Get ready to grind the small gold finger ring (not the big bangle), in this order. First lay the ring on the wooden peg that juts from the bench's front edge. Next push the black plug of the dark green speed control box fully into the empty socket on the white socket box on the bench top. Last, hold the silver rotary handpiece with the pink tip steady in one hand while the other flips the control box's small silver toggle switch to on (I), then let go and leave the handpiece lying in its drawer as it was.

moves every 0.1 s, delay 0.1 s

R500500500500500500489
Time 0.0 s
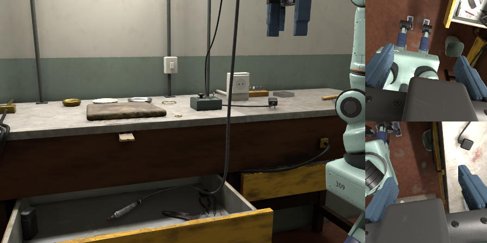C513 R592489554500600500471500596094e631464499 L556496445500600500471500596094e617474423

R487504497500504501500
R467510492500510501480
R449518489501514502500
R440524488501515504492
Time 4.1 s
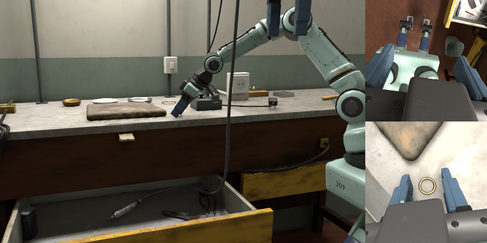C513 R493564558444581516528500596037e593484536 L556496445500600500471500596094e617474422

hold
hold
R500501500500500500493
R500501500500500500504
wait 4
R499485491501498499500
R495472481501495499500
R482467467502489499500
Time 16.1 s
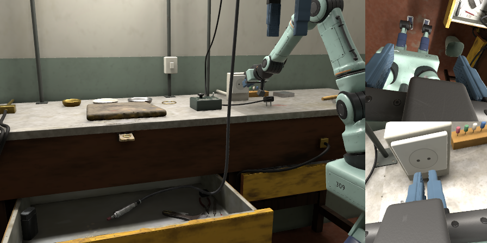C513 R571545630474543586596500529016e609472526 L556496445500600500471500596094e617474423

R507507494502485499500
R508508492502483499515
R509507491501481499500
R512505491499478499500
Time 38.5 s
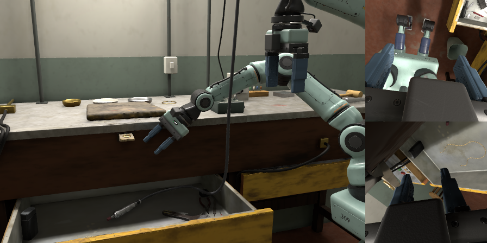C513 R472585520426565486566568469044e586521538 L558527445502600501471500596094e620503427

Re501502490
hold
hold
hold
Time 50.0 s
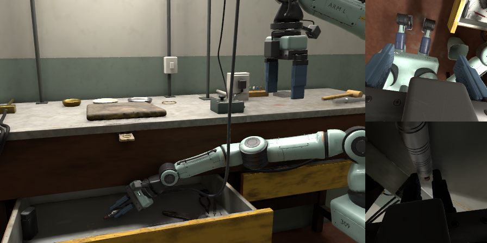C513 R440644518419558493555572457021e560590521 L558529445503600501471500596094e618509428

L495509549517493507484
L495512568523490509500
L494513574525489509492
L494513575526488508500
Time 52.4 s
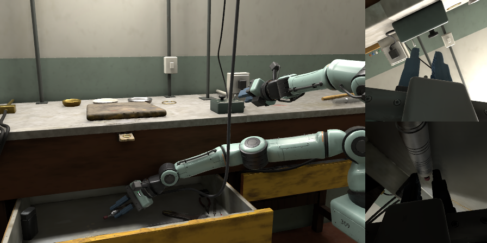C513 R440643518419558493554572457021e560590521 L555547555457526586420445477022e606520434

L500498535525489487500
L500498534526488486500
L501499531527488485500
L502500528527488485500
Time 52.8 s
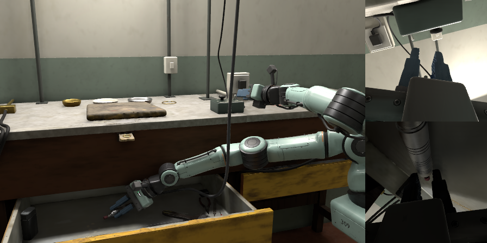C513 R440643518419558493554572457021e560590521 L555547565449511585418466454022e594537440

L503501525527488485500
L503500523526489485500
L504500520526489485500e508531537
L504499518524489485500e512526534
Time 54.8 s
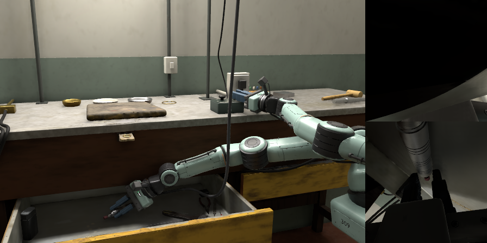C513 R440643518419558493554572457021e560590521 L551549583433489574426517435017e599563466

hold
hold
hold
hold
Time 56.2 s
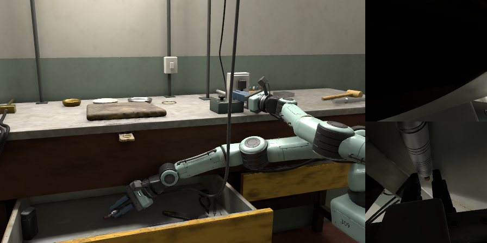C513 R440643518419558493554572457021e560590521 L551549583433489574426517435006e599563466

L498500504483500495500
L498500504481500495500
L498500504480500495500
L498500505480500494500
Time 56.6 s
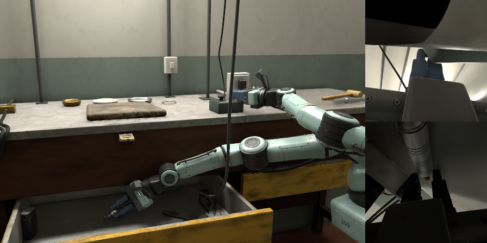C513 R440643518418558493554572457021e560590521 L550549584433507574426509433006e602556467

L499500505480500494500
L499500505480500495500
L501501503485501496500
L501502502491501498510
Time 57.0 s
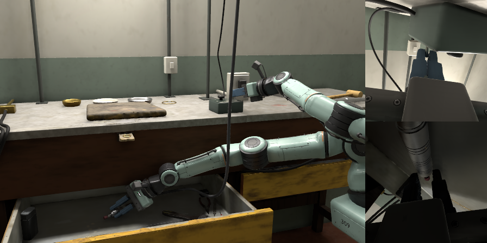C513 R440643518419558493554572457021e560590521 L550549586434528570427498432006e611551475

hold
hold
hold
hold
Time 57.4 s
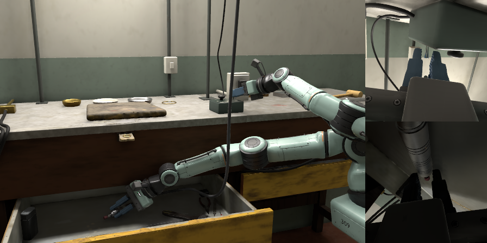C513 R440643518419558493554572457021e560590521 L550549586435532569426495433016e616551479

hold
hold
L499500501
hold
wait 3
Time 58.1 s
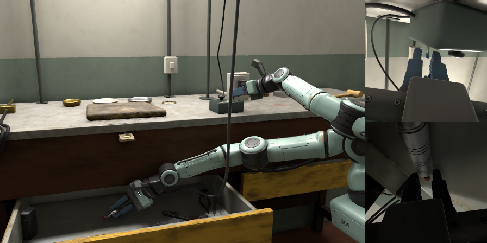C513 R440643518419558493554572457021e560590521 L550549586435532569426495433016e617551480

L498499500505499504500
L498500499511498508500
L498502498515497511500
L500504498518497511500
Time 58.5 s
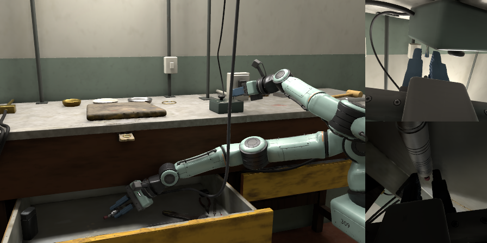C513 R440643518418558493554572457021e560590521 L550549586433526569427496431016e613551477

L500503500518498511500
L500501500518498511500
L500500500517498510500
L500500500515498509500
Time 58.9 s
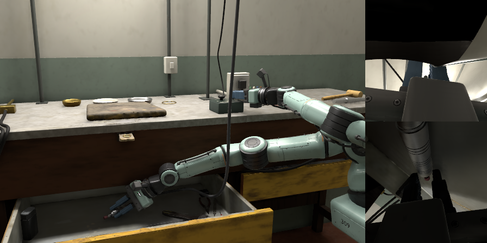C513 R440643518419558493554572457021e560590521 L550550586429504570430501429016e606553471

L501499501510499506500
hold
hold
hold
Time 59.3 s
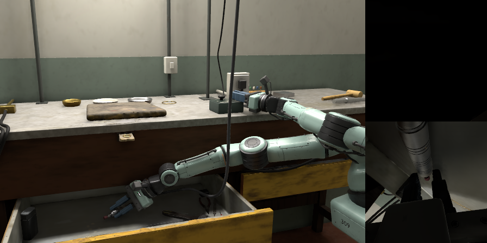C513 R440643518419558493554572457021e560590521 L550549586428489568431505428016e605558472

hold
L499501500500500500485
hold
L499501500
hold
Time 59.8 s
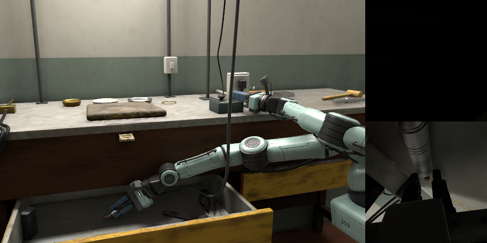C513 R440643518418558493554572457021e560590521 L550549586428489568431505428006e605558472

hold
Le503494501
Le505489501
Le507485502
Le507485502
L499502501498500500500e508486502
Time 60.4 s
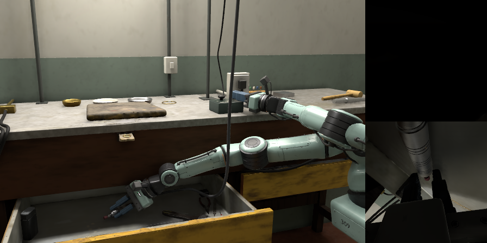C513 R440643518418557493554572457021e560590521 L550549586428489568431505428006e606555472

L498504502493500498500
L497506504487500495500
L497508505484500494500
L497509505483500493500
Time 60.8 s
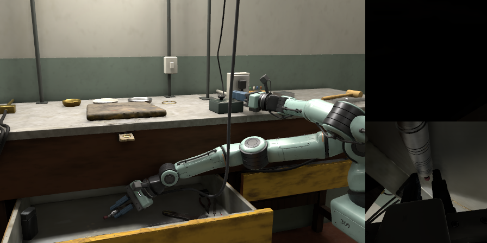C513 R440643518418557493554572457021e560590521 L550549586428494569431502428006e609550473

L498509505482500493500
L498509506482500492500
L498508506482500493500
L498509506485501494500
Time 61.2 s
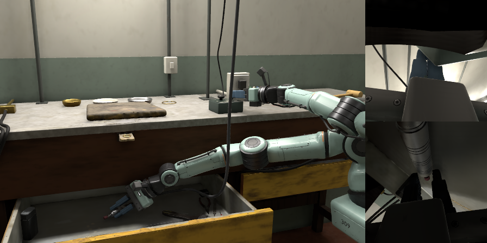C513 R440643518418557493554572457021e560590521 L549550587427512568431492428006e614548476

L499509504490501496500
L499509503494501497500
hold
L500508502
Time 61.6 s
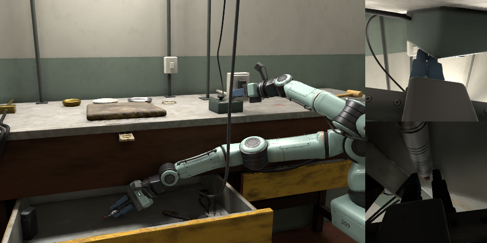C513 R440643518418558493554572457021e560590521 L549550588428523566431486429006e620552482

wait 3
L500508502
hold
hold
L500505502
L500502501499500499510
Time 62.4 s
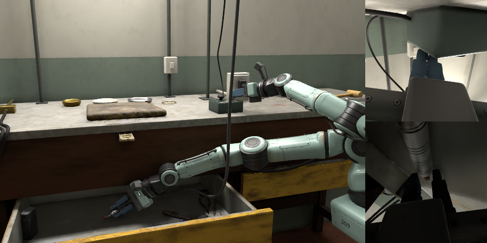C513 R440643518418558493554572457021e560590521 L549550588429524566430486430006e621552483

L500501501
hold
hold
L503499502501501500500e499493498
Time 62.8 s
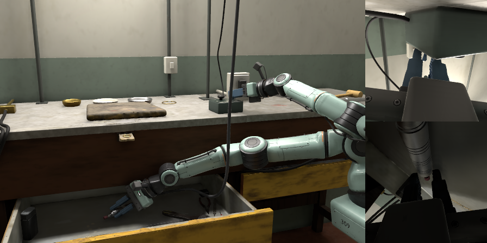C513 R440643518419558493554572456021e560590521 L548550587429525565431486429016e622553483

L503498503505502504500
L498499500509502508500
L495502498512503510500
L496504499513504510500
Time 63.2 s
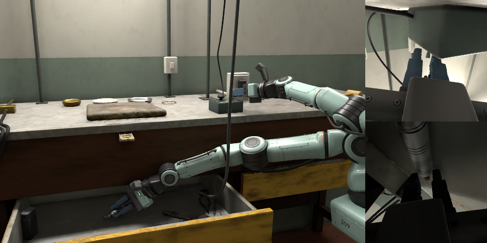C513 R440643518419558493554572456021e560590521 L549549588428516568430486430016e619549480

L498503500510504508500
L500501501
hold
hold
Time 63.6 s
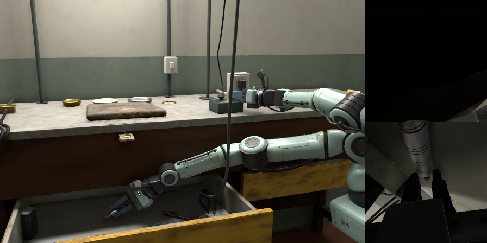C513 R440643518419558493554572456021e560590521 L549550588430503572429488431016e615546476

L499500500501500500500
L499500500501500500485
hold
hold
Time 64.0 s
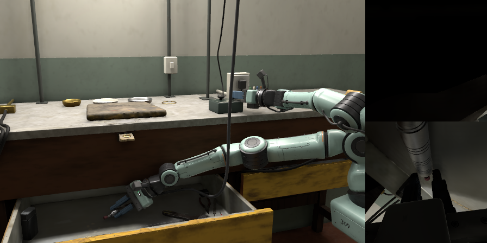C513 R440643518419558493554572456021e560590521 L549550588430502572429488431006e615546476

hold
L499501500
L499504501495500498500
L498507502490499496500
L498508503486499494500
L498509504485500494500
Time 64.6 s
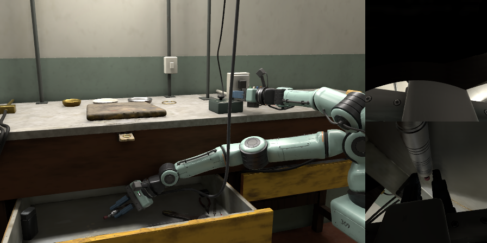C513 R440643518418557493554572457021e560590521 L549550588430508571429486431006e616546476

L498509503488501495500
hold
L499505502
L500502501498500499511
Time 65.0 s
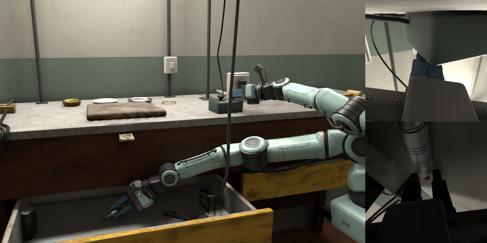C513 R440643518418557493554572457021e560590521 L548550589431519570428481434006e619549480

L500501501
L500500501499500499500
hold
hold
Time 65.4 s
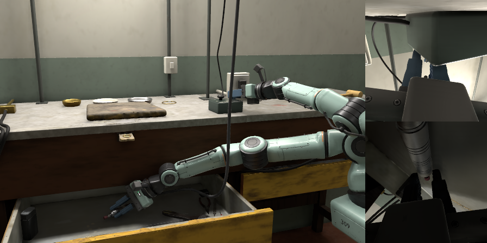C513 R440643518419558493554572456021e560590521 L548551589431520569428480434017e619550481

hold
hold
L505498494500500500505
L510496486501500499500
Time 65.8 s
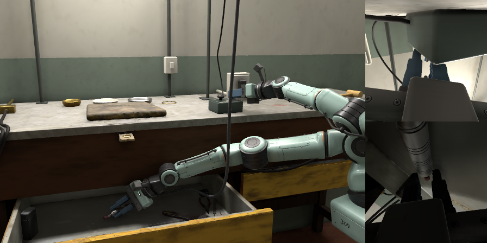C513 R440643518419558493554572456021e560590521 L548550589431521570427481434017e620550481

L514496477502499497517
L515500468506498492500
L514505465509497488506
L511512468510498488500
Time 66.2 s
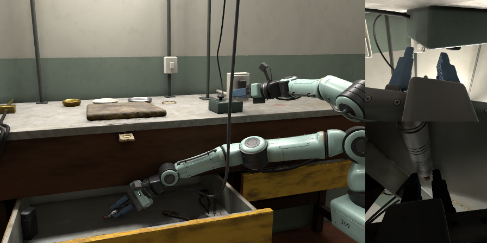C513 R440643518418558493554572456021e560590521 L553549581431521569428486432044e616537471

L507518476508498490500
L503521488
L501520497
L499514500
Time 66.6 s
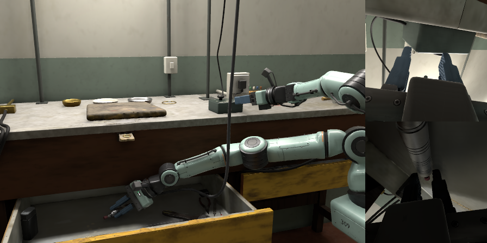C513 R440643518418558493554572456021e560590521 L555554574432522570428499430045e613529461

L499508501
hold
hold
hold
L496500504
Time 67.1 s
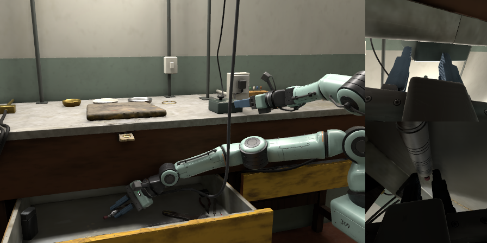C513 R440643518419558493554572456021e560590521 L555557574432522570428500430045e612530461

L493500507
L489500510
L487501511500501500500
L484501514
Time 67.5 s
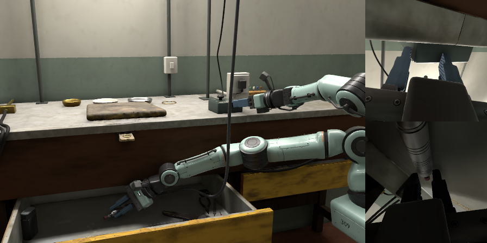C513 R440643518418558493554572457021e560590521 L553557576432523570428500430045e612532463

L481502517500502500500
L480502519500503500500
L479502519
L481502518
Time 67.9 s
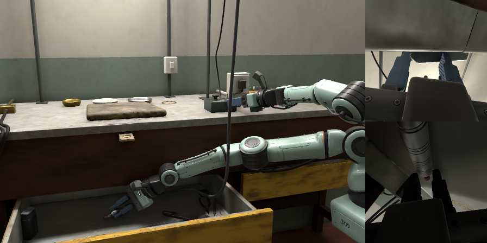C513 R440643518418558493554572457021e560590521 L548557580433522571427500431045e612538468

L484501516500502500500
L488501512
L491501508
L495501505500501500497
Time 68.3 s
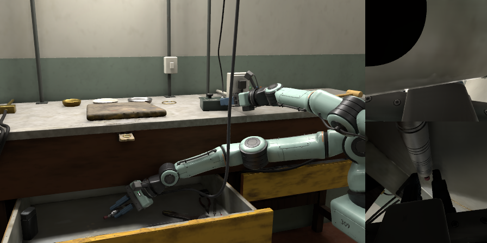C513 R440643518419558493554572457021e560590521 L542557586435522572426500433045e613549476

hold
hold
hold
hold
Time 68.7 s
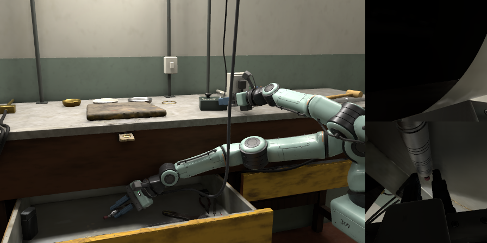C513 R440643518419558493554572457021e560590521 L541557587435522573425500433042e615553479

hold
hold
L500501500500500500503
hold
